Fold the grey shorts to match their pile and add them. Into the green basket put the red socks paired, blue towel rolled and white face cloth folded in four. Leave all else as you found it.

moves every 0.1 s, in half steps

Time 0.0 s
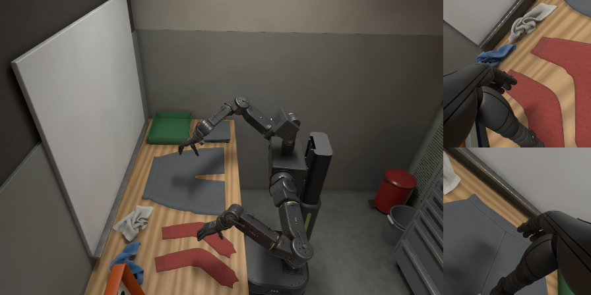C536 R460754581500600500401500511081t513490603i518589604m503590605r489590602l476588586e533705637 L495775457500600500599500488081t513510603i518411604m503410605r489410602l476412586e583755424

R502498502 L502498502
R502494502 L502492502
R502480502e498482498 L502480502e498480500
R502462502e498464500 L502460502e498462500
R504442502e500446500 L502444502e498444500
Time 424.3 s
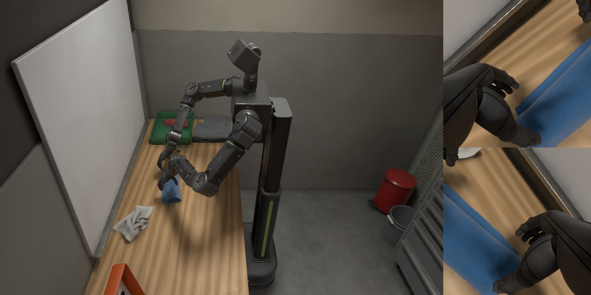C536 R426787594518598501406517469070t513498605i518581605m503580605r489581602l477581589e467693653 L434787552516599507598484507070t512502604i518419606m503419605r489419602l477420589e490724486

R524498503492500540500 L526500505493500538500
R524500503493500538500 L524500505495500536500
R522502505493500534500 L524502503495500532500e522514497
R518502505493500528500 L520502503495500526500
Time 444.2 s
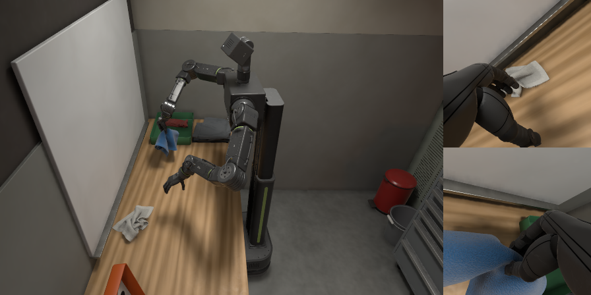C536 R415755638516598487424520561006t508521605i518540605m503540606r489539602l477574592e459672689 L447767523500600500599500511070t512502604i518419606m503419605r489419602l477420589e517697470

hold
hold
hold
R501498514500506500500
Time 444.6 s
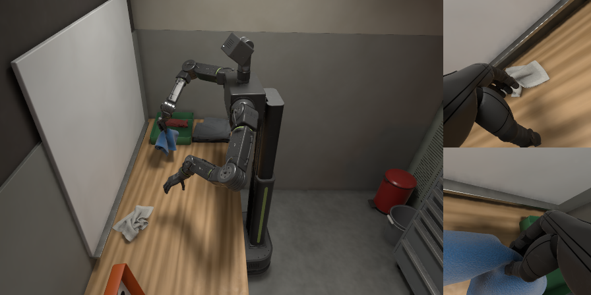C536 R415755638516598487424521561006t508521605i518540605m503540606r489539602l477574592e459672689 L447767523500600500599500511070t512502604i518419606m503419605r489419602l477420589e517697470

R503498530500512500500
R504498550500520500500
R503498566500526500500
R503500574500530500500
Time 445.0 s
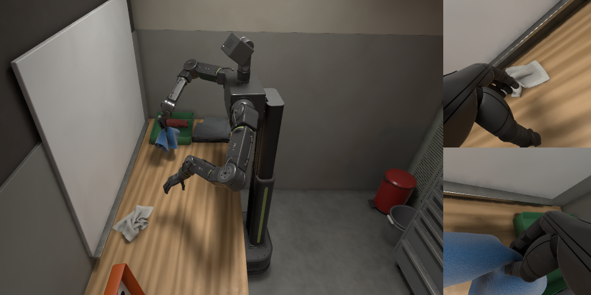C536 R415755644514598485430521568006t508521605i518540605m503540606r489539602l477574592e462672693 L447767523500600500599500511070t512502604i518419606m503419605r489419602l477420589e517697470

R503500578500532500500
R503500578500532500500e527498529
R503498578500532500500e525492527
R503498576500532500500
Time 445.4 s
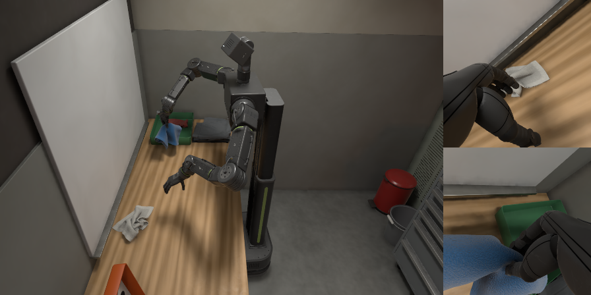C536 R415755658512598482444521580006t507521605i518540605m503541606r489539602l477574592e467672698 L447767523500600500599500511070t512502604i518419606m503419605r489419602l477420589e517697470

R501498576500532500500
R503498578500532498500
R501498578502532498500
R503500578502532500500
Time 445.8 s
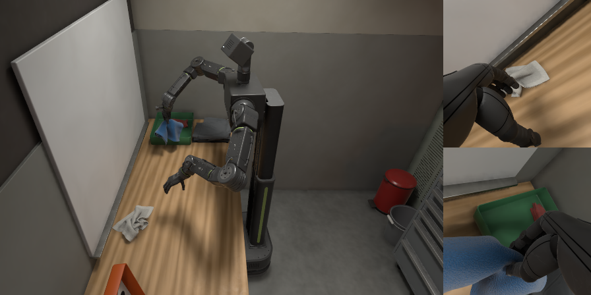C536 R415755671509598480460521589006t506521605i518539605m503541606r489540603l477574592e471672703 L447767523500600500599500511070t512502604i518419606m503419605r489419602l477420589e517698470

R503500578502532500500
R503500576500532500500
R503500578500532500500e518496513
R501500576500528500500
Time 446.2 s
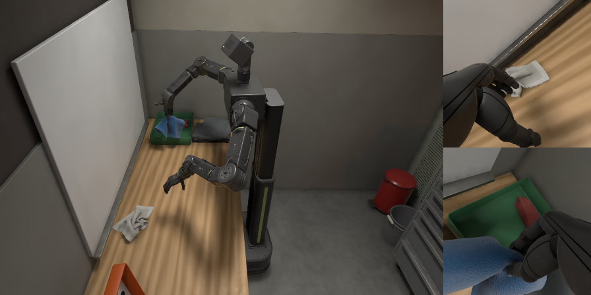C536 R415756684505598479477521595006t505522604i518539604m503541606r489540603l477574592e476672706 L447767523500600500599500511070t512502604i518419606m503419605r489419602l477420589e517698470

R503500578500524500500
R503502576500520500500
R503502578502518500500
R503502572502518500500
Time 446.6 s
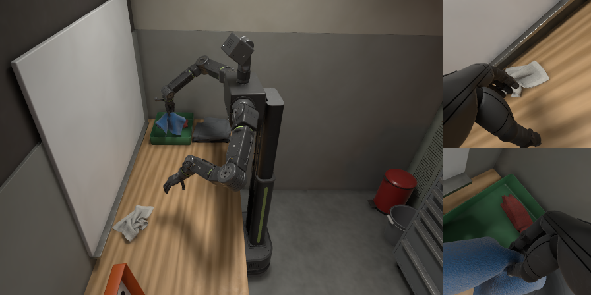C536 R415756697503598479489521597006t505522604i518539604m503541607r489540603l477574592e479672708 L447767523500600500599500511070t512502604i518419606m503419605r489419602l477420589e517697470

R501502566502516500500
R502502554500514500500
R500502540500510500500
R503500524
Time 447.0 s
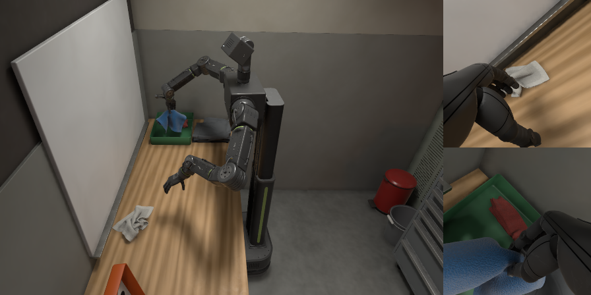C536 R415757707501598479497521598005t504522604i518538604m503541607r489540603l477574592e480673709 L447767523500600500599500511070t512502604i518419606m503419605r489419602l477420589e517697470

hold
hold
hold
hold
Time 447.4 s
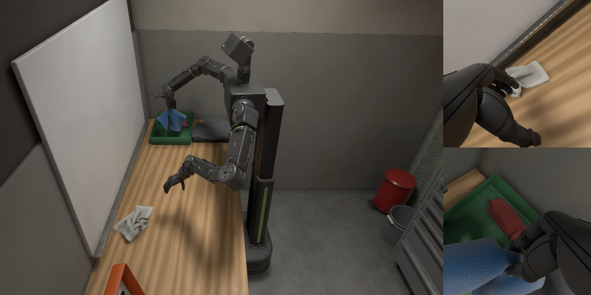C536 R415757708501598479498521598005t504522604i518538604m503541607r489540603l477574592e481673709 L447767523500600500599500511070t512502604i518419606m503419605r489419602l477420589e517697470

hold
hold
R502498496
hold
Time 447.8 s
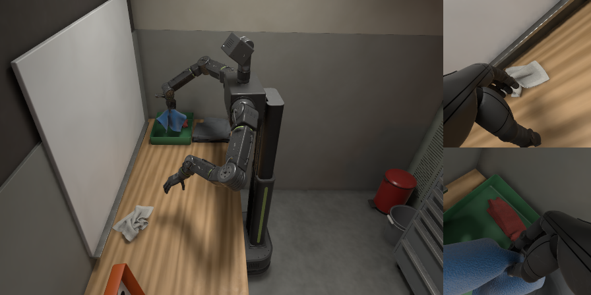C536 R415757708501598479498521598005t504522604i518538604m503541607r489540603l477574592e481673709 L447767523500600500599500511070t512502604i518419606m503419605r489419602l477420589e517697470

hold
hold
hold
hold
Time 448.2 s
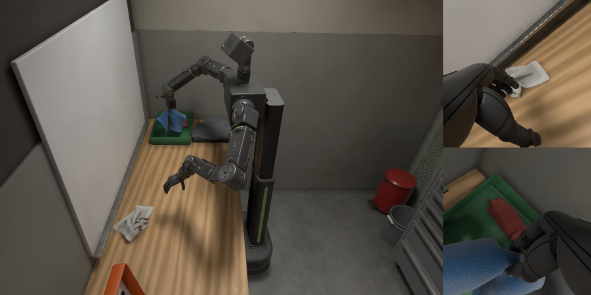C536 R415757708501598479498521598005t504522604i518538604m503541607r489540603l477574592e480673709 L447767523500600500599500511070t512502604i518419606m503419605r489419602l477420589e517697470

hold
hold
hold
hold
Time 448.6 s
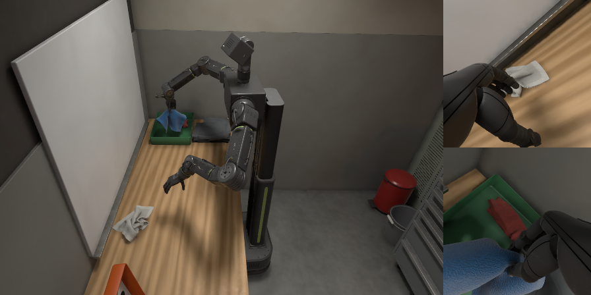C536 R415757708501598479498521598005t504522604i518538604m503541607r489540603l477574592e480673709 L447767523500600500599500511070t512502604i518419606m503419605r489419602l477420589e517697470

hold
hold
R502504508
R501510518500502502500
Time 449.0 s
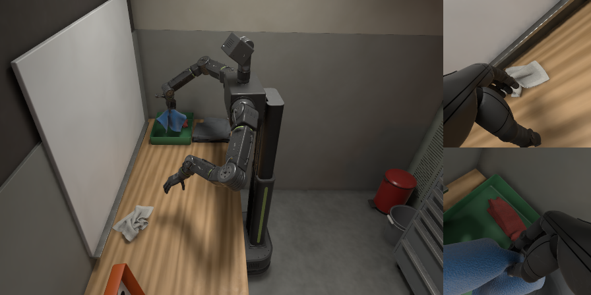C536 R415757708501598479498521598005t504522604i518538604m503541607r489540603l477574592e480673709 L447767523500600500599500511070t512502604i518419606m503419605r489419602l477420589e517697470

R501522530
R502530538
R502536538
R503538534
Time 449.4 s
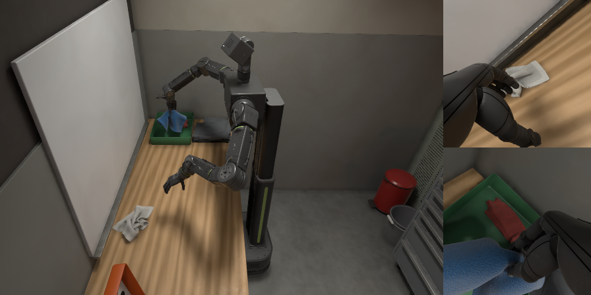C536 R414762714500598479499521598005t504522604i518538604m503541607r489540603l477574592e480675709 L447767523500600500599500511070t512502604i518419606m503419605r489419602l477420589e517697470

R503542528e484514487
R503544522
R501544514
R502542510
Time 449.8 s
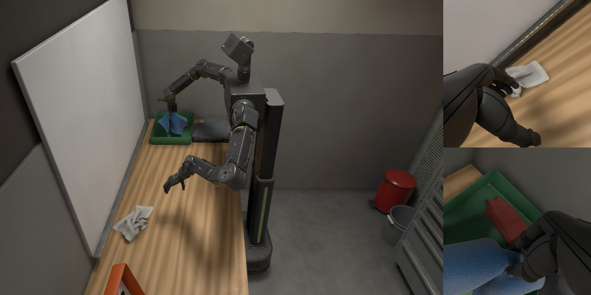C536 R414770718500598479499521598005t504522604i518538604m503541607r489540603l477574592e477678707 L447767523500600500599500511070t512502604i518419606m503419605r489419602l477420589e517698470

R502534506
R504526502
R502516500
hold
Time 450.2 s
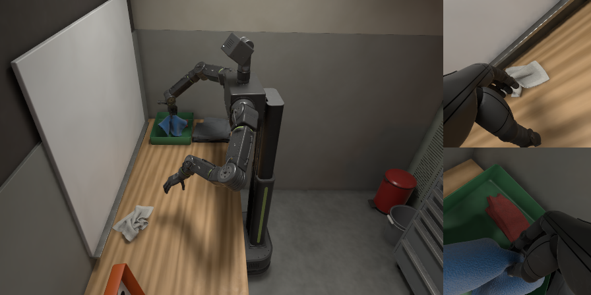C536 R414775719500598479499521598005t504522604i518538604m503541607r489540603l477574592e476681705 L447767523500600500599500511070t512502604i518419606m503419605r489419602l477420589e517698470

hold
hold
hold
hold
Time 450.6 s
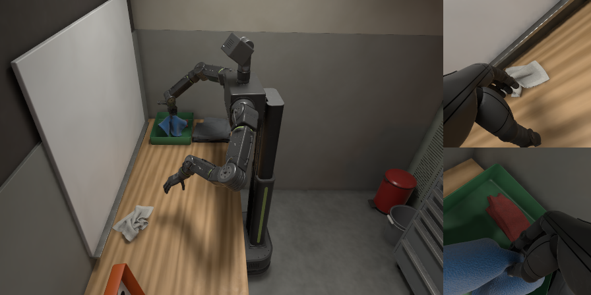C536 R414775719500598479499521598005t504522604i518538604m503541607r489540603l477574592e475681705 L447767523500600500599500511070t512502604i518419606m503419605r489419602l477420589e517698470

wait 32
R504498492
R505498482
R503500472
R503502464
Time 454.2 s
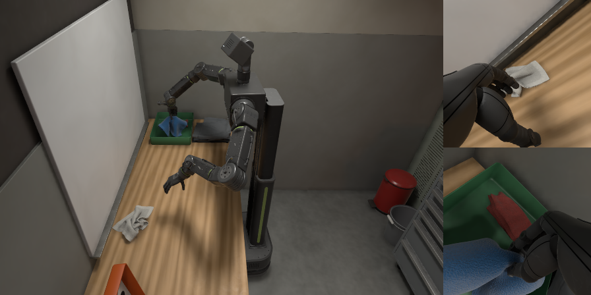C536 R415776717500598479499521598005t504522604i518538604m503541607r489541603l477574592e475681705 L447767523500600500599500511070t512502604i518419606m503419605r489419602l477420589e517698470

R504504460
R504506460
R503508462
R503510464
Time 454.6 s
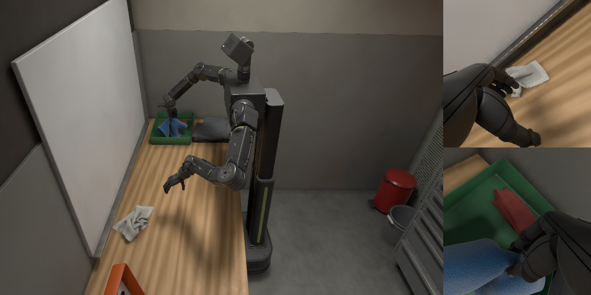C536 R415777711500598479499521598005t504522604i518538604m503541607r489541603l477574592e474682704 L447767523500600500599500511070t512502604i518419606m503419605r489419602l477420589e517698470

R503514464
R503516464e481506483
R501520468
R501520472
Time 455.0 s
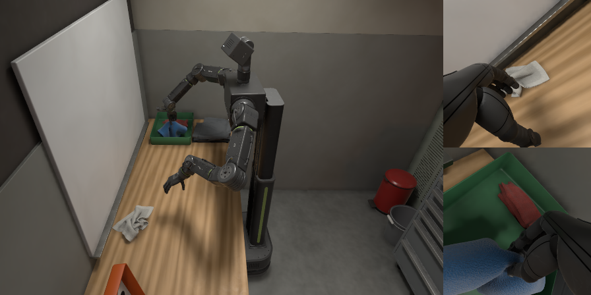C536 R415780705500598479499521598005t504522604i518538604m503541607r489541603l477574592e472683702 L447767523500600500599500511070t512502604i518419606m503419605r489419602l477420589e517697470

R503518478
R503514484
hold
hold
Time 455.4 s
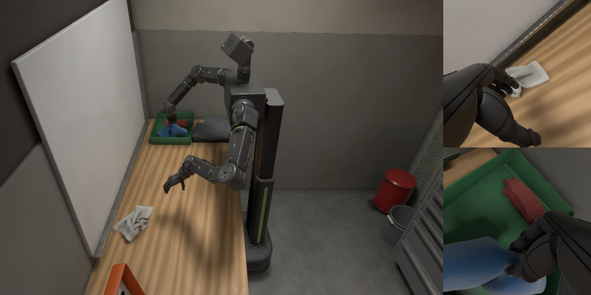C536 R415783702500598479499521598005t504522604i518538604m503541607r489541603l477574592e471684700 L447767523500600500599500511070t512502604i518419606m503419605r489419602l477420589e517697470

hold
hold
hold
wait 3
R502504496502500500500
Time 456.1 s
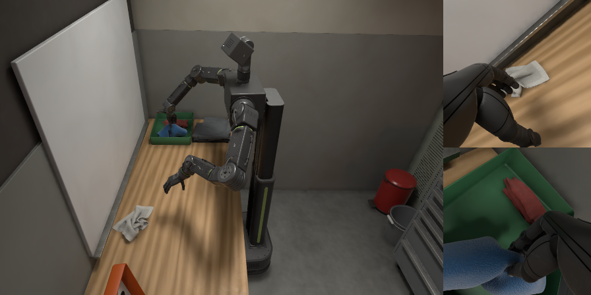C536 R415783702500598479499521598005t504522604i518538604m503541607r489541603l477574592e471684700 L447767523500600500599500511070t512502604i518419606m503419605r489419602l477420589e517697470

R502508494
R502516490
R502520488
R503522486
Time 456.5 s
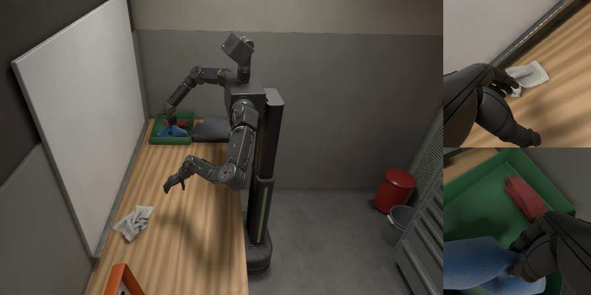C536 R415785701500598480499520598005t504522604i518538604m503541607r489541603l477574592e470686698 L447767523500600500599500511070t512502604i518419606m503419605r489419602l477420589e517697470

R503524486
R502522488
R500520488
R502516490
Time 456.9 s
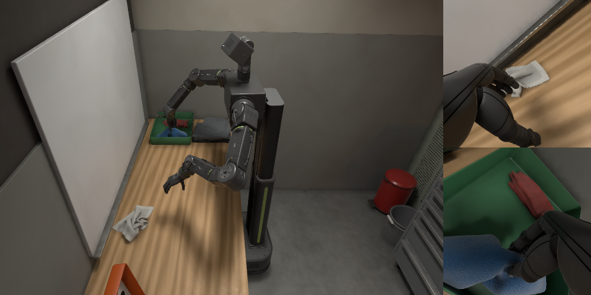C536 R415789698500598480499520598005t504522604i518538604m503541607r489541603l477574592e468689696 L447767523500600500599500511070t512502604i518419606m503419605r489419602l477420589e517697470

R502512492
R502506496500500500500
R502502498
hold
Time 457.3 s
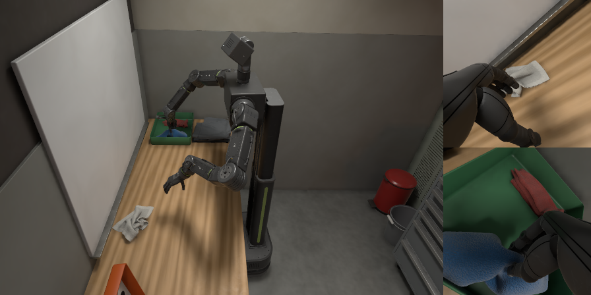C536 R415791697500598480499520598005t504522604i518538604m503541607r489541603l477574592e468690695 L447767523500600500599500511070t512502604i518419606m503419605r489419602l477420589e517697470

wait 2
R502504500
R502508498
R502512498
R502512498
